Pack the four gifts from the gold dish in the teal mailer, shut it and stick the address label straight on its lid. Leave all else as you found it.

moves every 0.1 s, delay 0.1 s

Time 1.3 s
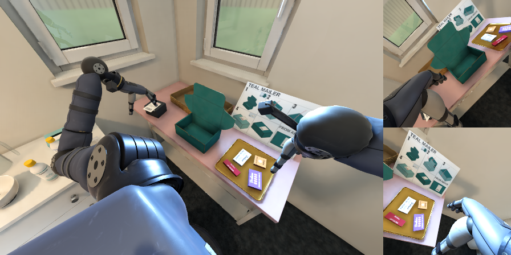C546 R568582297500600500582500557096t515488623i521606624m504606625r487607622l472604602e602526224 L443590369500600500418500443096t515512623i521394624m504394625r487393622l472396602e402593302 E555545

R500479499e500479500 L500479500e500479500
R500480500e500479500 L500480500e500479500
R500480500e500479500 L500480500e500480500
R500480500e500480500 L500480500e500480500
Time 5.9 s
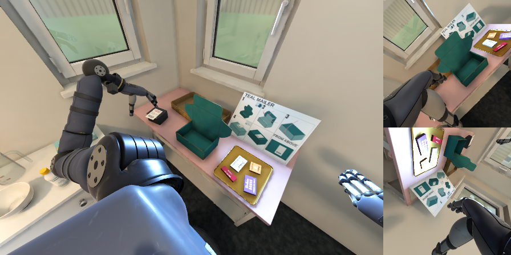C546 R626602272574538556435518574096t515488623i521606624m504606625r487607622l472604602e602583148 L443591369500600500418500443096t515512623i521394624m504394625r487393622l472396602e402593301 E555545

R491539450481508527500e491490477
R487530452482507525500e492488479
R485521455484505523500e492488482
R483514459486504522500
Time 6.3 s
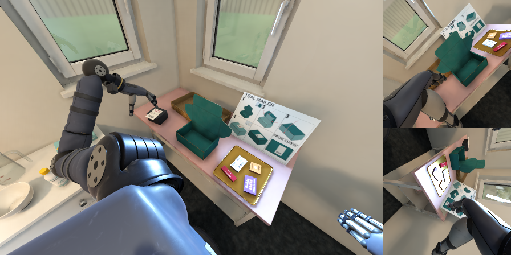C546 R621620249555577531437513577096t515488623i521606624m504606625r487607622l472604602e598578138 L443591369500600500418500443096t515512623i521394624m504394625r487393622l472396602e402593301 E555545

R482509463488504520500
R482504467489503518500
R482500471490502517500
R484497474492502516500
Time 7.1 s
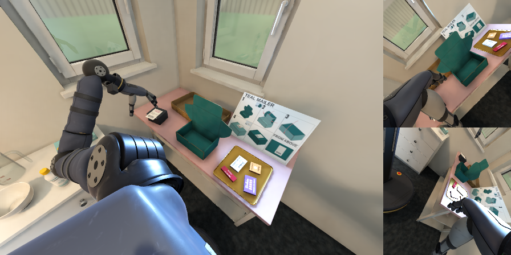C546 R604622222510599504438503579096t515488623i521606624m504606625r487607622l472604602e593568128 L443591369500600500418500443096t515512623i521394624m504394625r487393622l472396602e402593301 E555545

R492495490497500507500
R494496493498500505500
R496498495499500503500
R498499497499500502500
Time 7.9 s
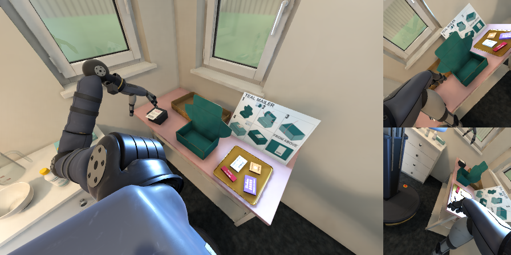C546 R600620218500600500439500579096t515488623i521606624m504606625r487607622l472604602e592566127 L443591369500600500418500443096t515512623i521394624m504394625r487393622l472396602e402593301 E555545

L505500501500502500500
L510501502501504499500
L516502503501506498500
L521502503502509498500
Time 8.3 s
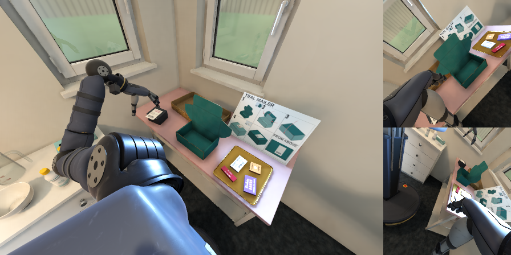C546 R600620218500600500439500579096t515488623i521606624m504606625r487607622l472604602e592566127 L448592370501600501415501448096t515512623i521394624m504394625r487393622l472396602e403594303 E555545

L527502503502511497500e508505513
L532502503503513496500e510505515
L537501503504514496500e510504517
L541500501504516496500e511502519
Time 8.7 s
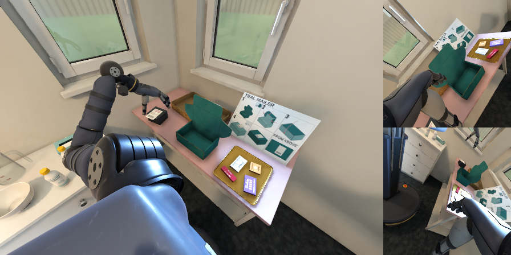C546 R600620218500600500439500579096t515488623i521606624m504606625r487607622l472604602e592566127 L462593371506600505407507465096t515512623i521394624m504394625r487393622l472396602e407595309 E555545

L545499499504518495500e513502521
L549497497505519495500e514501522
L551496494506520494500e515500523
L552495490506521494500e515498523
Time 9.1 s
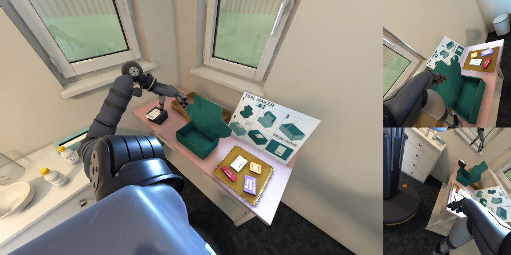C546 R600620218500600500439500579096t515488623i521606624m504606625r487607622l472604602e592566127 L483592370515598509401516494096t515512623i521394624m504394625r487393622l472396602e413595319 E555545

L552494487506522494500e516496524
L552493484506523494500e516494524
L550493480507523494500e517492524
L548493477507523494500e517490523
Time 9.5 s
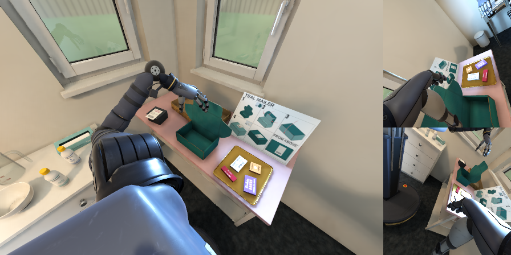C546 R600620218500600500439500579096t515488623i521606624m504606625r487607622l472604602e592566127 L507589363526596511407522530096t515512623i521394624m504394625r487393622l472396602e420592330 E555545

L545493475507522494500e516487523
L540493474506521494500e514485521
L536495472506521495500e514483520
L531497472506520496500e514481519
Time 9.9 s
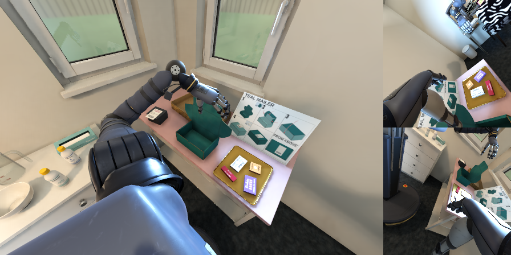C546 R600620218500600500439500579096t515488623i521606624m504606625r487607622l472604602e592566127 L525586351537593510424524561096t515512623i521394624m504394625r487393622l472396602e427584340 E555545

L526499473505518496500e510479516
L522500475505516497500
L517502477505515497500e507477512
L512504480504513498500e506477510
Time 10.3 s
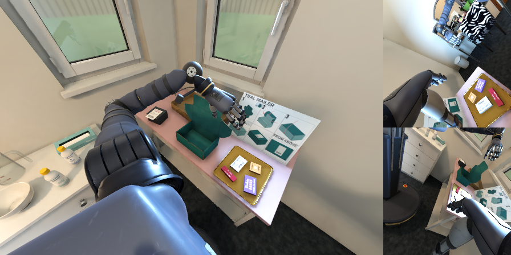C546 R600620218500600500439500579096t515488623i521606624m504606625r487607622l472604602e592566127 L535586340542590507443520580096t515512623i521394624m504394625r487393622l472396602e431574347 E555545

L508506483503511498500e502476507
L505507487502509498500e500475505
L502508490502507499500e498476503
L499508494502504499500e497475501
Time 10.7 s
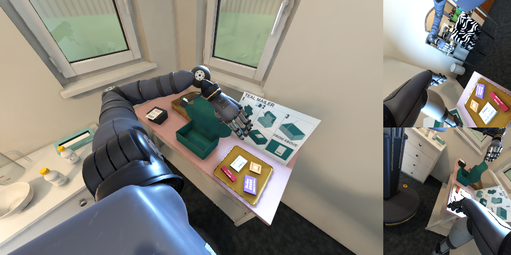C546 R600620218500600500439500579096t515488623i521606624m504606625r487607622l472604602e592566127 L537589334544590505455517588096t515512623i521394624m504394625r487393622l472396602e431563349 E555545

L496509497502503499500e492476498
L494509500e492480498
L493509501501500499500e493479495
Re499501500 L492508503501499499500e490481494
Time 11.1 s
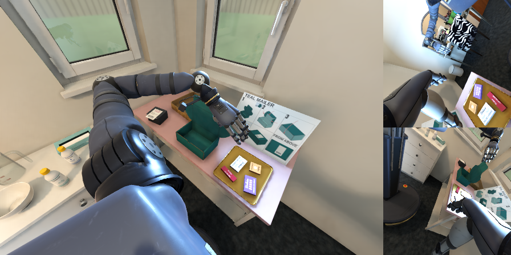C546 R600620218500600500439500579096t515488623i521606624m504606625r487607622l472604602e592566127 L535593333546589506457516589096t515512623i521394624m504394625r487393622l472396602e428553348 E555545

L490508505501498499500e490484494
L490507507501497499500e488486492
L490507506500496499500e490488492
L490506506500496499500e490490492
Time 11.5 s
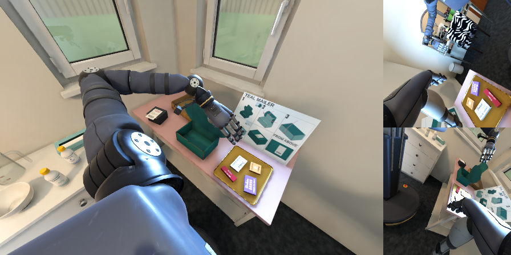C546 R600620218500600500439500579096t515488623i521606624m504606625r487607622l472604602e592566127 L531596336547588509454516587096t515512623i521394624m504394625r487393622l472396602e423547345 E555545

L491506507500496499500e492492493
L491506507500496499500e493493493
L492505506500496499500e492495493
L493503504500497499500e494497494
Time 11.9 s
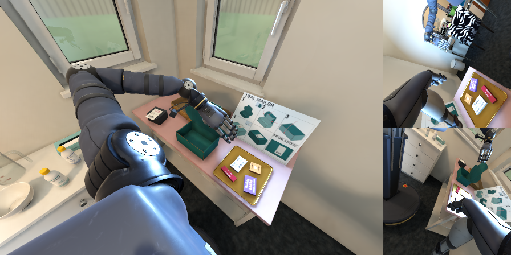C546 R600620218500600500439500579096t515488623i521606624m504606625r487607622l472604602e592566127 L527599339548587511449517584096t515512623i521394624m504394625r487393622l472396602e419544341 E555545

L494503504500497499500e493496494
L495503503e495498496
L497501502500498500500
L498501502
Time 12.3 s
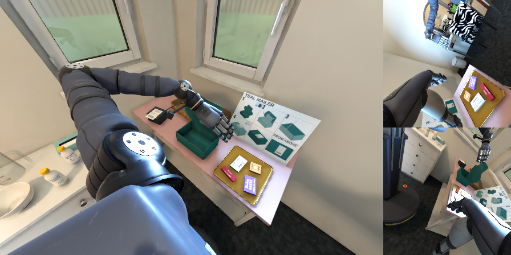C546 R600620218500600500439500579096t515488623i521606624m504606625r487607622l472604602e592566127 L525600340548587513446517582096t515512623i521394624m504394625r487393622l472396602e417543339 E555545

hold
hold
E501500
E514498
E542495
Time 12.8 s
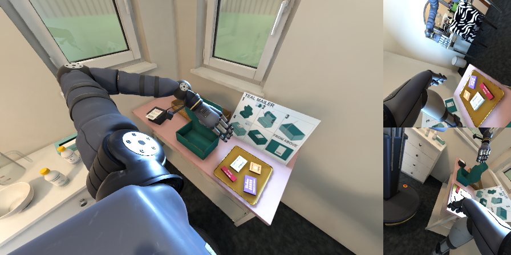C546 R600620217500600500439500579096t515488623i521606624m504606625r487607622l472604602e592566127 L525600340548587513446517582096t515512623i521394624m504394625r487393622l472396602e417542340 E555545

E574492
E596490
E599489
E581491
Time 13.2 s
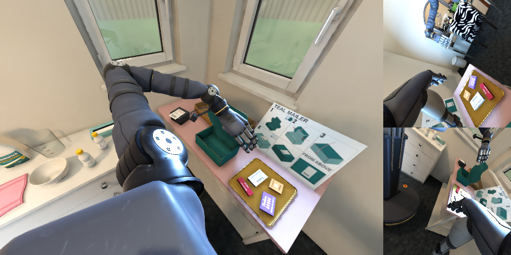C544 R592621186500600500466500594096t515488623i521606624m504606625r487607622l472604602e556567102 L559601326550587498474517595096t515512623i521394624m504394625r487393622l472396602e455543359 E573543

hold
hold
hold
hold
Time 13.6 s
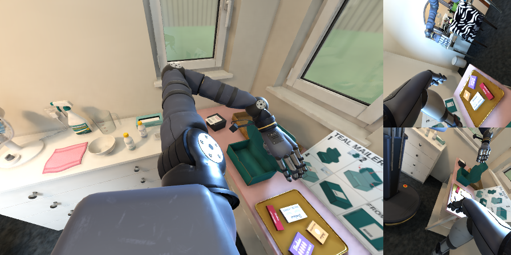C542 R580621167500600500487500599096t515488623i521606624m504606625r487607622l472604602e527567093 L579602310548587487495517598096t515512623i521394624m504394625r487393622l472396602e485544365 E586542

hold
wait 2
B500500501
B500500505
B499500512
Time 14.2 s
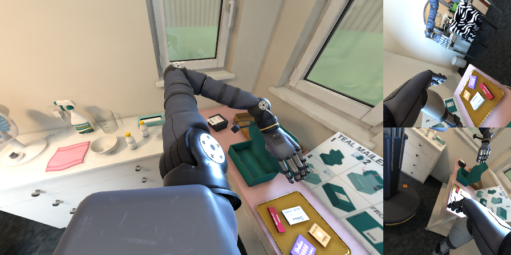C542 R580621166500600500488500599096t515488623i521606624m504606625r487607622l472604602e527567093 L579602310548587487496517598096t515512623i521394624m504394625r487393622l472396602e486544365 E586542

B499500520
B498500527
L499500501 B498500534
B498500541
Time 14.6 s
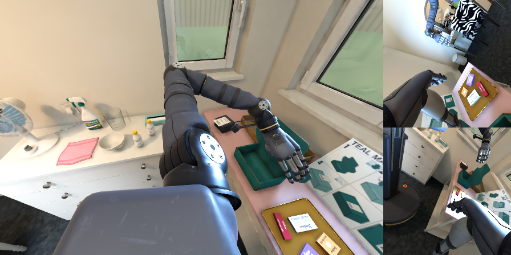C542 R580621166500600500488500599096t515488623i521606624m504606625r487607622l472604602e527567093 L579602310548587487496517598096t515512623i521394624m504394625r487393622l472396602e485544365 E586542

R500500501 B497500547
B496500553
B496500559
B496500564
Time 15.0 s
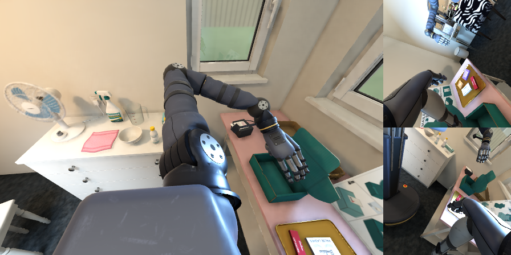C542 R580622166500600500488500599096t515488623i521606624m504606625r487607622l472604602e527568093 L579602310548587487496517598096t515512623i521394624m504394625r487393622l472396602e485544365 E586542

L499500501 B496500568
B496500572
B496500575
B495500578
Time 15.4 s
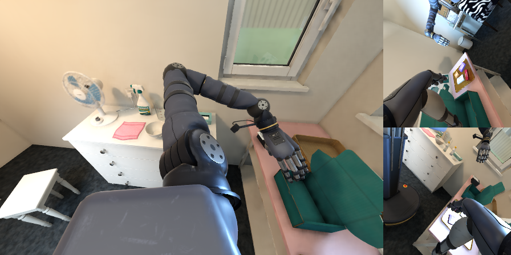C542 R580622166500600500488500599096t515488623i521606624m504606625r487607622l472604602e527568093 L579602310548587487496517598096t515512623i521394624m504394625r487393622l472396602e485544365 E586542

R500499501 B495500581
B495500583
R500500500 B495500583
B494500583
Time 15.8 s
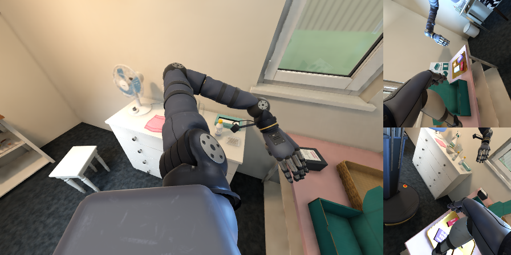C542 R580621167500600500488500599096t515488623i521606624m504606625r487607622l472604602e527568093 L579602310548587487496517598096t515512623i521394624m504394625r487393622l472396602e485544365 E586542

B495500583
B495500582
B495500579
B495500577
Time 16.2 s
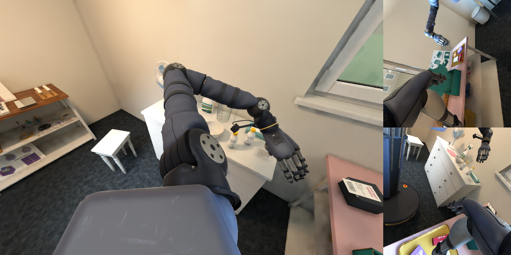C542 R580621167500600500488500599096t515488623i521606624m504606625r487607622l472604602e527568093 L579602310548587487496517598096t515512623i521394624m504394625r487393622l472396602e485544365 E586542

B495500574
B495500570
B496500565
B497500560
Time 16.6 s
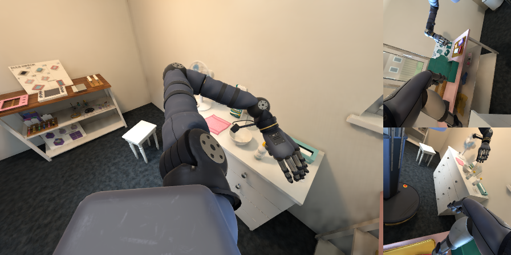C542 R580621167500600500488500599096t515488623i521606624m504606625r487607622l472604602e527568093 L579602310548587487496517598096t515512623i521394624m504394625r487393622l472396602e485544365 E586542

B497500555
R500500499 L501500499 B496500549
B497500542
B498500535
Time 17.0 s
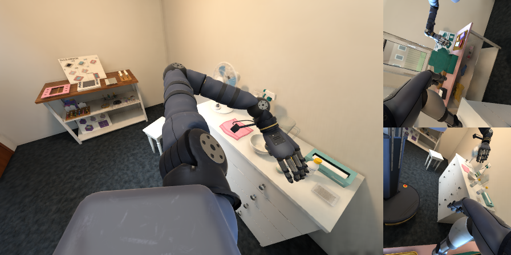C542 R580621166500600500488500599096t515488623i521606624m504606625r487607622l472604602e527568092 L579602310548587487496517598096t515512623i521394624m504394625r487393622l472396602e485544365 E586542

B498500528
L501500499 B498500521
R500500499 B499500514
R499500499 L500500499 B500500507
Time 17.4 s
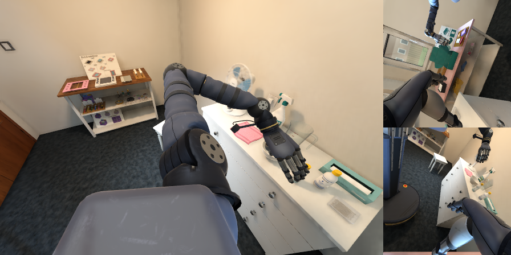C542 R580621166500600500488500599096t515488623i521606624m504606625r487607622l472604602e527568092 L579602310548587487496517598096t515512623i521394624m504394625r487393622l472396602e485544365 E586542

B505500499
B518500492
B533500486
L506502500500500500500 B546499480
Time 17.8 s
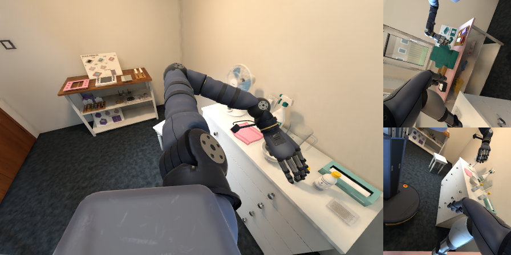C542 R581621166500600500488500599096t515488623i521606624m504606625r487607622l472604602e529567093 L580601310549586487496517598096t515512623i521394624m504394625r487393622l472396602e488544365 E586542

B553499476
R503501499 L504501499 B555499477
B551499480
B543499483
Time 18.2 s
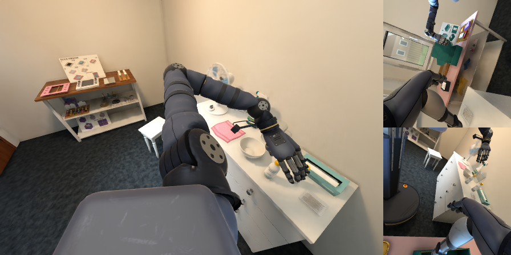C542 R580622166499600500488500599096t515488623i521606624m504606625r487607622l472604602e525567092 L579602310548587487496517598096t515512623i521394624m504394625r487393622l472396602e484544365 E586542

B530499489
B514500495
B503500496
B500500488
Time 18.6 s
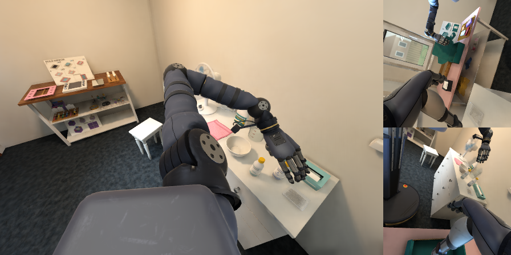C542 R580622166499600500488500599096t515488623i521606624m504606625r487607622l472604602e525567092 L579602310548587487496517598096t515512623i521394624m504394625r487393622l472396602e484544365 E586542

B500500475
B501500462
R503502499 B502499451
L502500499 B503499442
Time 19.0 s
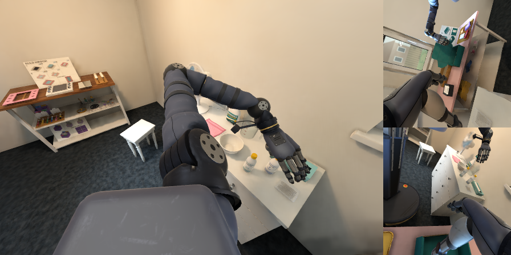C542 R580621166500600500488500599096t515488623i521606624m504606625r487607622l472604602e526567092 L579602310548586487496517598096t515512623i521394624m504394625r487393622l472396602e485544365 E586542

B503499435
R498499499 B503499430
L500500499 B503499426
B503499424
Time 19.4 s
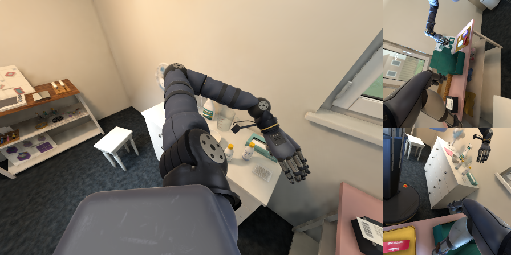C542 R580621166500600500488500599096t515488623i521606624m504606625r487607622l472604602e526567092 L579602310548586487496517598096t515512623i521394624m504394625r487393622l472396602e486544365 E586542

B503499424
B503499426
B503499431
B502499437
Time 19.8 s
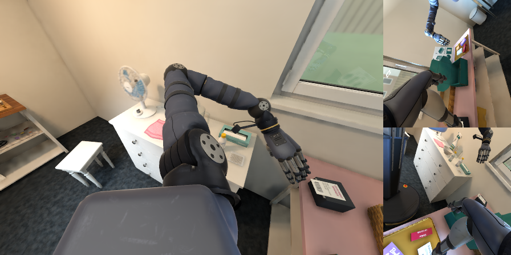C542 R580621166500600500488500599096t515488623i521606624m504606625r487607622l472604602e526567092 L579602310548587487496517598096t515512623i521394624m504394625r487393622l472396602e486544365 E586542

L499500501 B502499445
B502499454
B501499465
B501499476
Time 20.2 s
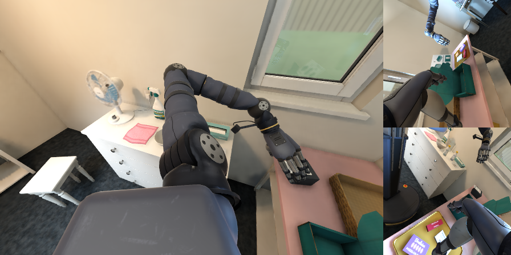C542 R580621166500600500488500599096t515488623i521606624m504606625r487607622l472604602e526567092 L579602310548587487496517598096t515512623i521394624m504394625r487393622l472396602e486544365 E586542

R500500501 L499500501 B501499487
L499500501
hold
hold
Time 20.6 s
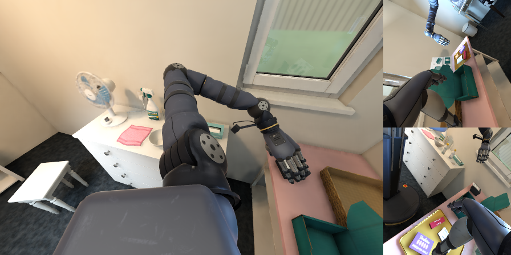C542 R580621166500600500488500599096t515488623i521606624m504606625r487607622l472604602e526567092 L579602310548587487496517598096t515512623i521394624m504394625r487393622l472396602e485544365 E586542

hold
R500500500
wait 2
B500500500 E498500
E485501
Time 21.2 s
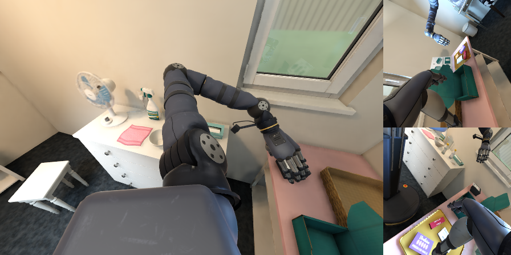C542 R580621166500600500488500599096t515488623i521606624m504606625r487607622l472604602e526567092 L579602310548586487496517598096t515512623i521394624m504394625r487393622l472396602e485544365 E586542

E460503
E428505
E398507
E373509
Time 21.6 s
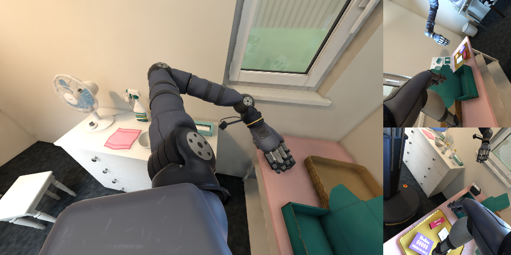C543 R591621183500600500469500595096t515488623i521606624m504606625r487607622l472604602e552567101 L561601324550586497477517596096t515512623i521394624m504394625r487393622l472396602e459543360 E575543

E355510
E345511
E345511
E354511
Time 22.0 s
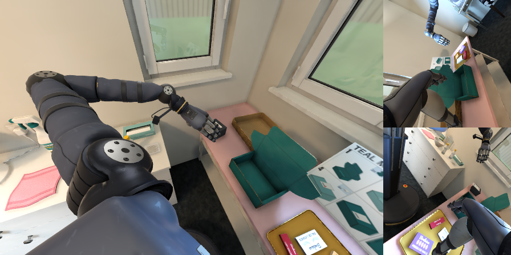C546 R599620247500600500419500558096t515488623i521606624m504606625r487607622l472604602e617566157 L492600343543586527425517564096t515512623i521394624m504394625r487393622l472396602e389542312 E538545

E372509
E398507
E429505
hold
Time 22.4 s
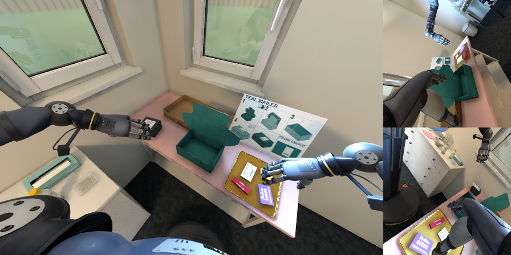C548 R575619297500600500400500508096t515488623i521606624m504606625r487607622l472604602e636565229 L434600324523586545403517515096t515512623i521394624m504394625r487393622l472396602e361542243 E507548

hold
hold
hold
hold
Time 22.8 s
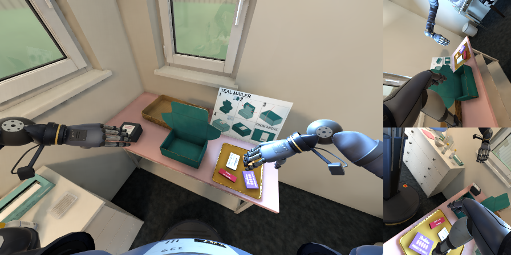C548 R568619303500600500400500498096t515488623i521606624m504606625r487607622l472604602e636565242 L425599318518586547402517506096t515512623i521394624m504394625r487393622l472396602e361542231 E502548

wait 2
R503512502t500506501i500494501m500493500r500493500l500495503 L502504512501503502500t500494501i500506501m500507500r500507500l500505503
R505526504t500512501i500488501m500488500r500488500l500491505 L503509526501506503500t500489501i500512501m500512500r500512500l500509505
R507537507500501500500t500508501i500491501m500488500r500488500 L505514537501509504500t500492501i500509501m500512500r500512500
R509544509t500506500i500495500m500495500r500495500l500496502 L505516543502511506500t500494500i500505500m500505500r500505500l500504502
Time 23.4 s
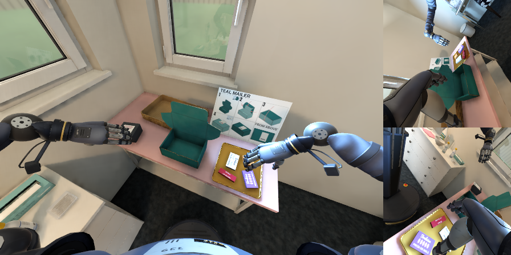C548 R570627305500600500400500499086t515496624i521597626m504598625r488598622l472598606e635568243 L426602325519587547402514513086t515504624i521403626m504402625r488402622l472402606e360551243 E502548

R510547508500501500500r500497500l501497501 L506516544502511506500t500498500r500503500l501503501
R510547507t500514501i500493501m500498500 L506515544503510506500t500486501i500507501m500503500
R510546506t500502500i500498500 L506515544503511506500t500498500i500502500m500502500r500502500
R509543506501501500500t500513501i500494501m500496500 L506515544503511506500t500487501i500506501m500504500e522522548
